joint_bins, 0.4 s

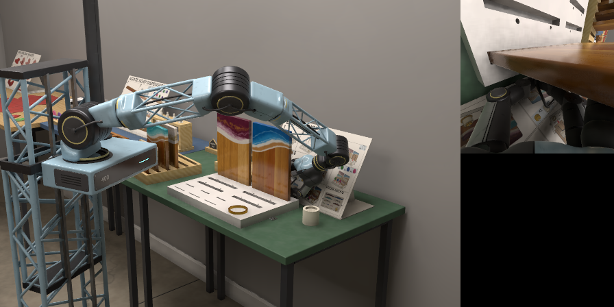R joints -11 71 40 70 2 76 -118, 568 505 57, -71 24 -66, -58 32 75, 0, tips 0 -13 176, 30 87 178, 0 7 175, -30 86 178. Torso joints 526. Base. Camera 1344 -1417 812, -45 84 -29, 88 47 0

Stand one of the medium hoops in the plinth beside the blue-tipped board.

128 123 130 127 128 133 129 0 128 128 128 128 128 128 128 128 128 128 128 128 128 128 128 128
